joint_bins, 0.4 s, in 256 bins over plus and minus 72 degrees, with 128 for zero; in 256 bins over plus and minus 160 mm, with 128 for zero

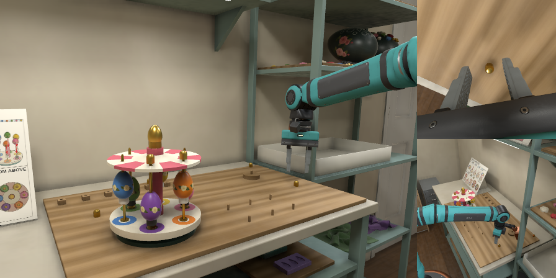R joints -8 -2 105 4 81 34, 606 94 76, -8 6 -100, 45 89 2, 44. Base. Camera -261 584 318, 96 -22 -16, -22 -98 1

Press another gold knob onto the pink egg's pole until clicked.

129 131 129 128 124 126 70 128 128 128
